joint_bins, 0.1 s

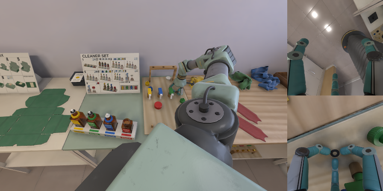R joints 71 86 -119 61 -79 57 51, 250 -725 9, 0 0 -100, 18 98 0, 28, tips 0 -21 132, 19 11 132, -19 11 132. L joints 135 85 -109 124 -127 141 -74, 304 428 349, 0 0 -100, 50 -87 0, 142, tips 0 82 147, 71 -41 147, -71 -41 147. Torso joints 424. Base. Head -52 47. Camera 72 -63 659, 41 -53 -74, -79 -61 0

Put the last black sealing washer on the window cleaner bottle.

128 128 128 128 128 128 128 38 128 129 128 127 127 128 129 127 128 128 128 128 128 128 128 128 255 128 128 128 128 128 128 128 128 128 128 128 128 128 128 128
